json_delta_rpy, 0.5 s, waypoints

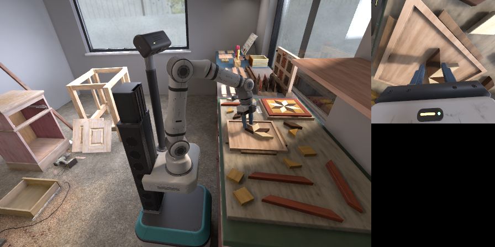R 444 150 67, 18 -18 -97, 70 72 -1, 44. Base. Camera 247 -730 630, -15 83 -54, 99 14 -5

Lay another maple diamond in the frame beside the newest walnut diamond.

{"arm": {"position": {"x": -1.5, "y": 9.0, "z": 11.7}, "rotation": {"roll": 0.0, "pitch": 0.0, "yaw": 1.5}, "grip": 0.47}}
